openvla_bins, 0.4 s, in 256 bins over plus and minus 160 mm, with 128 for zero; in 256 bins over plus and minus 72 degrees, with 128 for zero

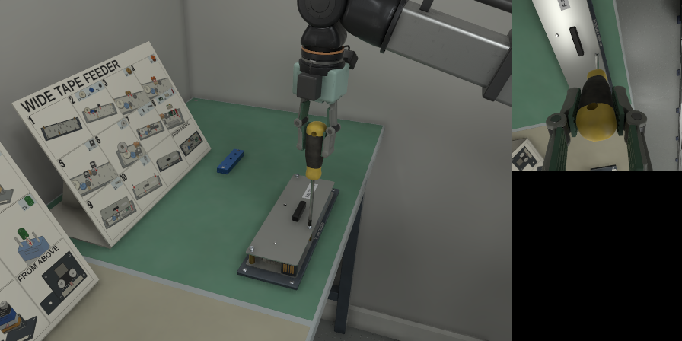R 99 -45 783, -1 87 49, 83 28 -48, 32. Base. Camera 561, 0 -87 -50

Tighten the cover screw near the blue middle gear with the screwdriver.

127 129 127 129 146 138 0 128 128 128
